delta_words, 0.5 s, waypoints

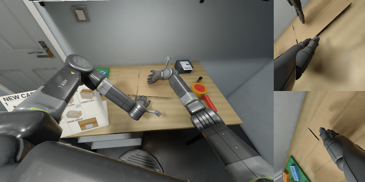R 46 515 566, -93 16 32, 30 82 48, 30, tips 55 104 74, 27 143 97, 5 153 102, -17 145 97, -40 123 85. L 36 633 327, 0 100 1, -20 1 -98, 29, tips 55 -104 74, 27 -144 97, 4 -153 102, -18 -146 97, -40 -123 85. Base. Head 14 52. Camera 644, 0 79 62, 100 0 0

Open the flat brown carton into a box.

R right 7 down 28 near 12 cw 1 open 1t501500500i500500500m500500500r500499501l500500500 L right 3 down 20 near 4 cw 1 open 1t500500500i500500500m500500499r500500501l500500500 B500500500
